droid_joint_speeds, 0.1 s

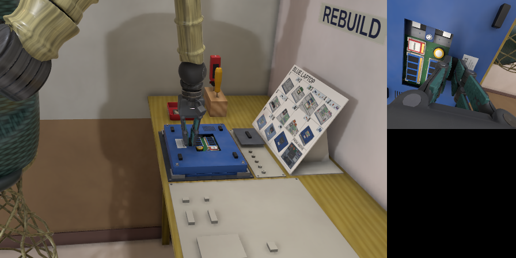R joints 137 6 3 122 -24 -16 -32, 608 -225 52, 1 0 -100, -81 58 -1, 12. Torso joints 690. Camera -239 -1053 607, 66 63 -40, 71 -71 5

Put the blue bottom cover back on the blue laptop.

[0.01, 0.00, 0.00, 0.01, 0.00, 0.00, 0.00, 1.00, -0.003]
